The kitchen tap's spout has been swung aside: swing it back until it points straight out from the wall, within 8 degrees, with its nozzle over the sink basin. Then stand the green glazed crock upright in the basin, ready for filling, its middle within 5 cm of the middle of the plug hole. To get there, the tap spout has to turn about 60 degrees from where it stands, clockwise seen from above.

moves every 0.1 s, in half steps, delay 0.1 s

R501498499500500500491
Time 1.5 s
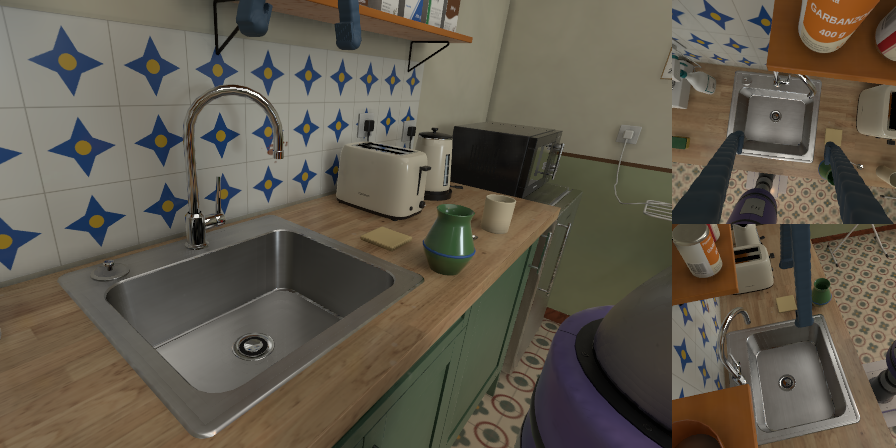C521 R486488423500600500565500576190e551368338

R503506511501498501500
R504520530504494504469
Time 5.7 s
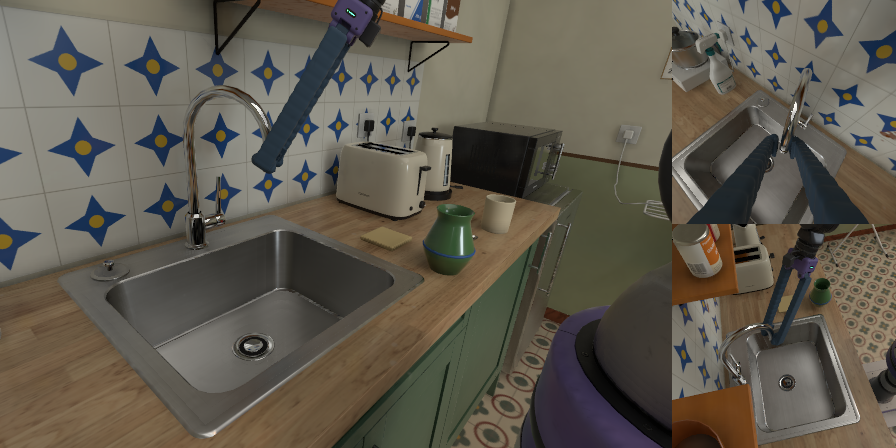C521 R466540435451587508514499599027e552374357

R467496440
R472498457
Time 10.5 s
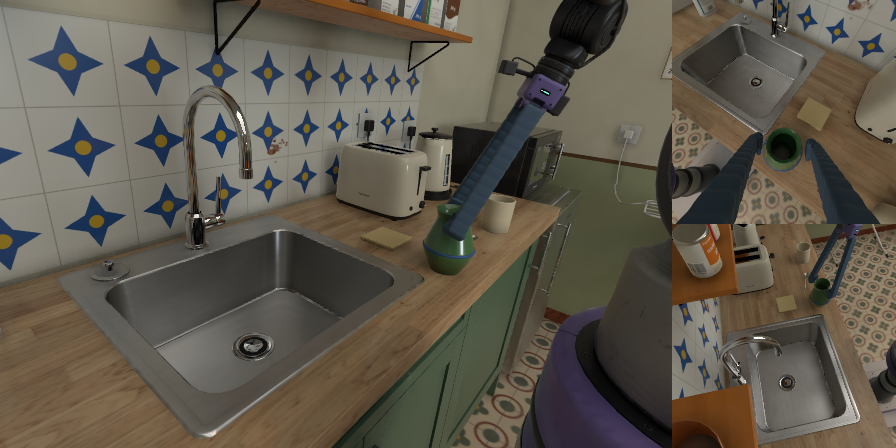C521 R566569444464593509524500597094e591381375

R501498499501500499460
R501498499500500500490
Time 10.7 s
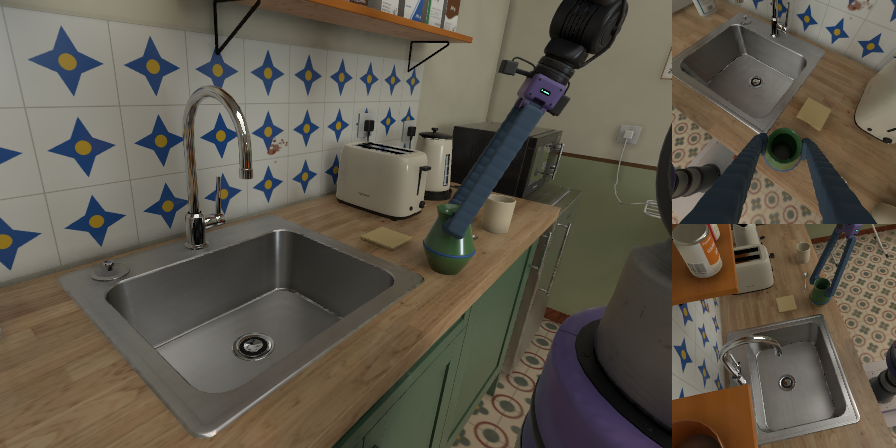C521 R566569444464593509524499597081e591381375

R500498500500500500490
R500498500500500500490
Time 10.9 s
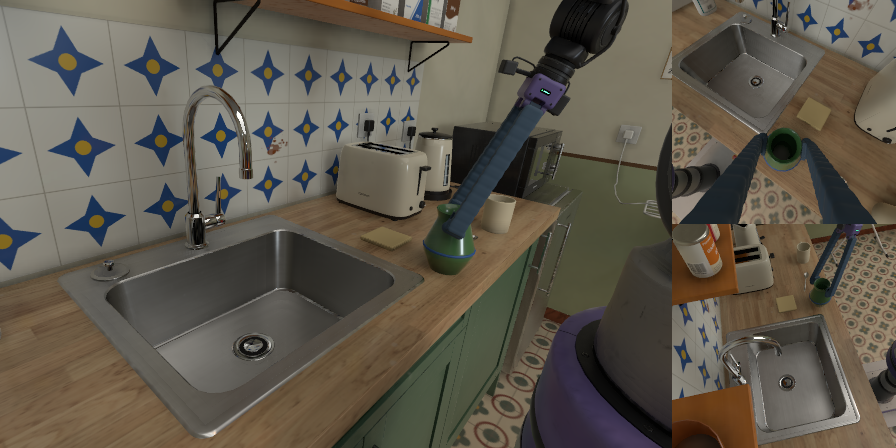C521 R566569444464593509524499597081e590381375

hold
hold
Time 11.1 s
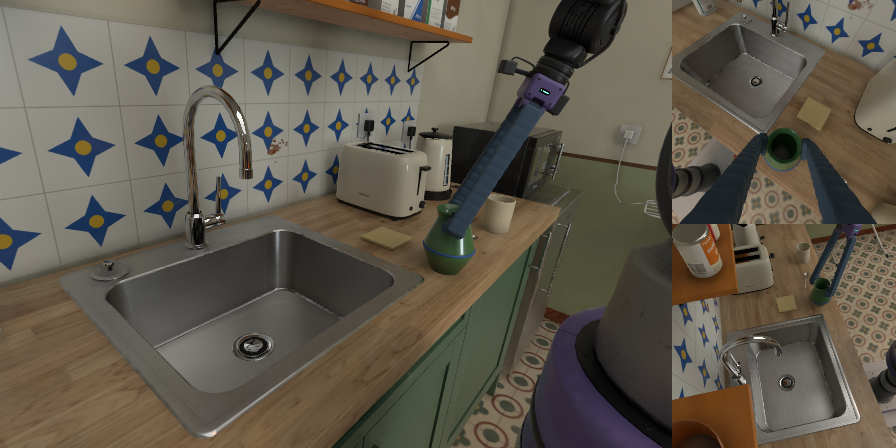C521 R566569444465593509524499597081e590381375

hold
hold
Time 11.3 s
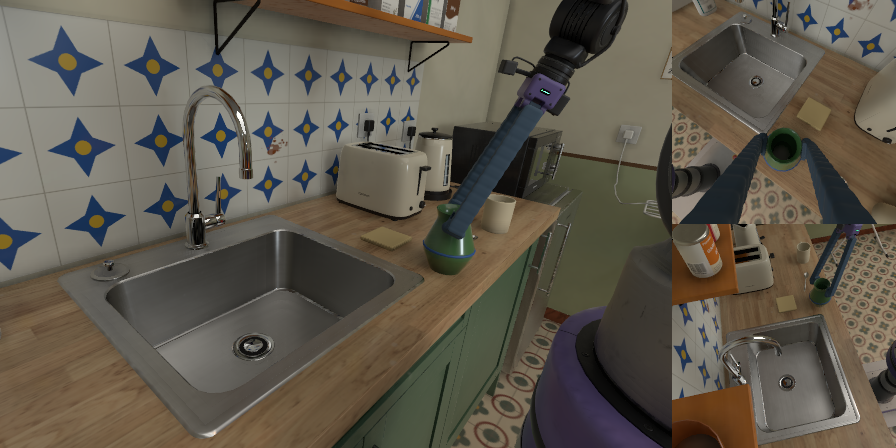C521 R566569444464593509524499597081e590381375

hold
R500484500
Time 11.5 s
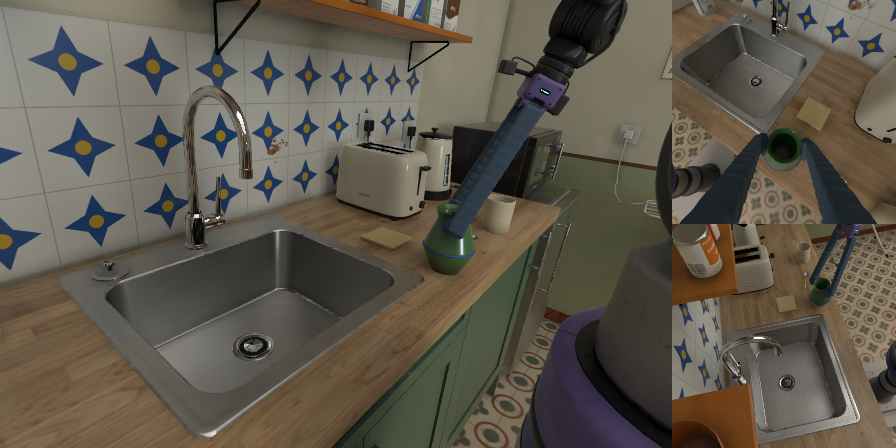C521 R566569444464593509524499597081e590381375

R499468499
R493454496
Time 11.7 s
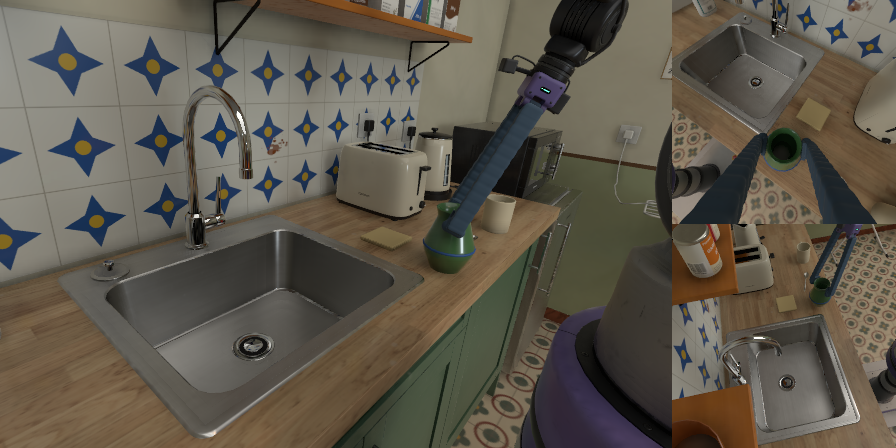C521 R566567444464593510524499597081e590380374

R487448496
R486456497
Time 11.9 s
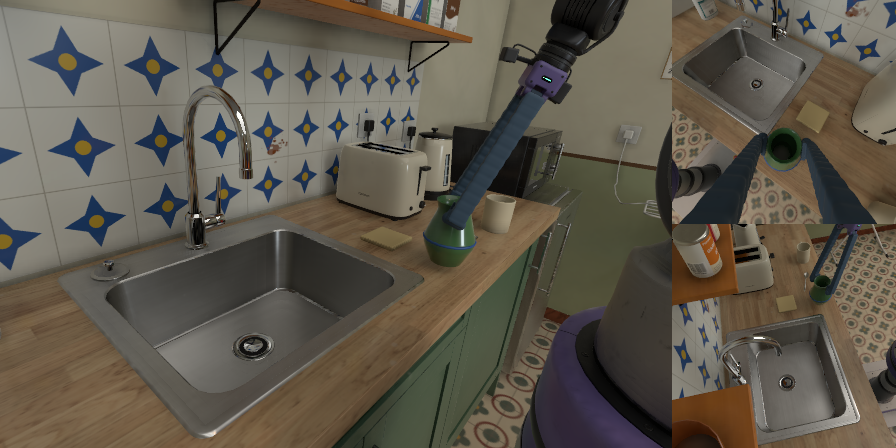C521 R565562443465593510524499597081e589378370

R486470497
R492486497
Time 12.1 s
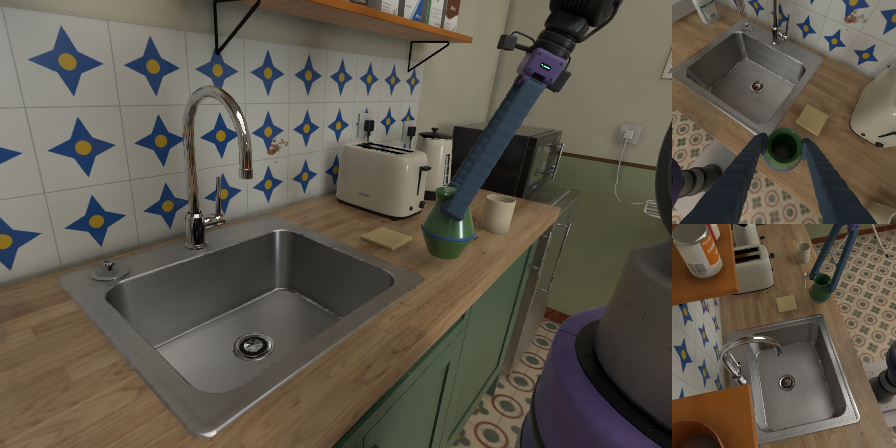C521 R563558443465593510524499597081e587376366

hold
R501494499
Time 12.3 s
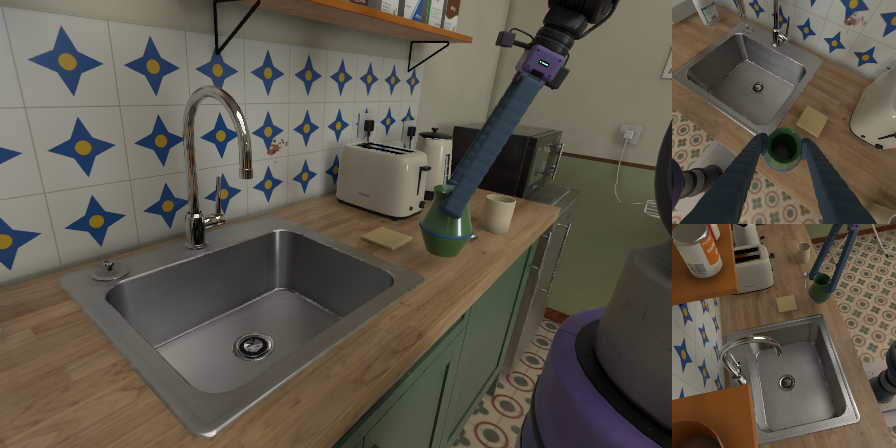C521 R562558443465593510524499597081e586376365

hold
R499496499
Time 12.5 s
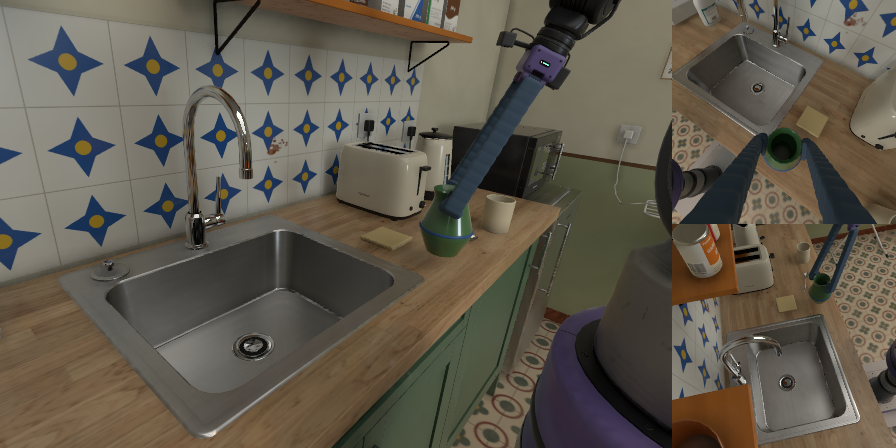C521 R562558443464593510524499597081e587376365

R480496497500496500500
R458496494500492500500
